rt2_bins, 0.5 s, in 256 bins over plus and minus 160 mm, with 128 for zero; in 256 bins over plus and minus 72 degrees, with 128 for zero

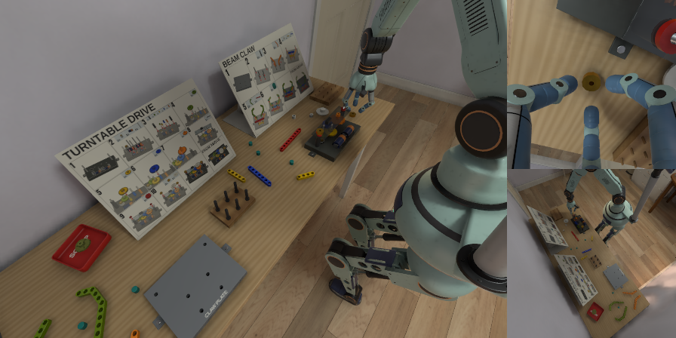R 312 -286 770, 1 0 -100, 99 -16 1, 35, tips 0 -25 147, 22 13 147, -22 13 146. Base. Camera 108 572 1355, 44 -48 -76, -79 -62 -6

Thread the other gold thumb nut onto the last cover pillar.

0 128 127 126 128 128 129 193 128 128 128 128 128 128 128 128 128 128 128 128
